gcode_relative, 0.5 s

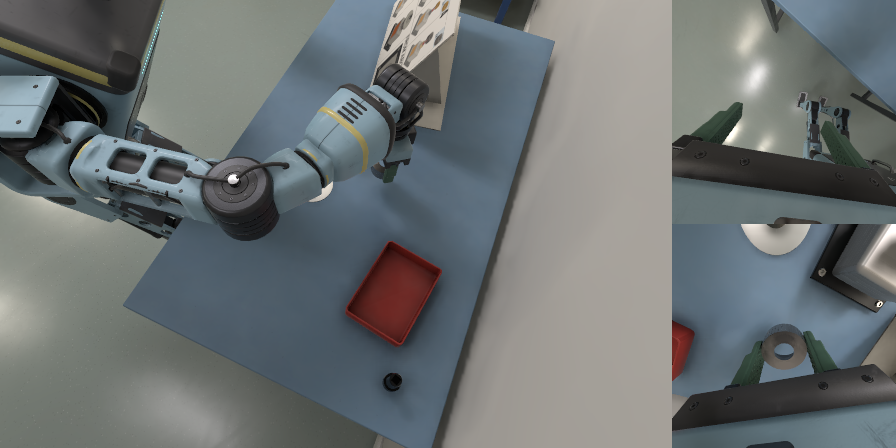R 623 -139 914, 0 0 -100, -26 96 0, 54. L 302 384 1083, 0 0 -100, 0 -100 0, 110. Base. Camera 526 -622 1616, 0 44 -90, 100 3 2

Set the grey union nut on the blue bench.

T1 G91 G1 X2.1 Y-2.6 Z-46.0 A0.1 B0.1 C-1.1 S45.5
